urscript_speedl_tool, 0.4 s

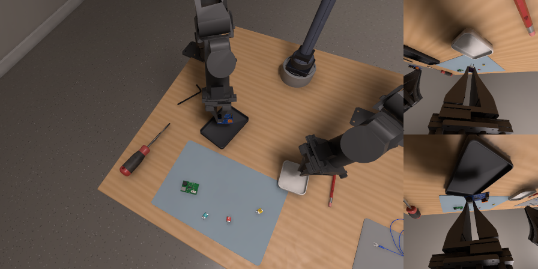R 1 561 326, 0 80 -60, 100 -2 -2, 11. L 197 557 164, -65 75 -11, 17 0 -99, 10. Camera 625, -8 89 44, 100 9 0

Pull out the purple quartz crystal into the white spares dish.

speedl(in_tool([0.001, -0.001, 0.000, 0.00, 0.00, -0.02]), a=5) # right
rq_move(253) # right
speedl(in_tool([0.004, 0.000, 0.005, -0.01, 0.01, -0.01]), a=5) # left
rq_move(235) # left
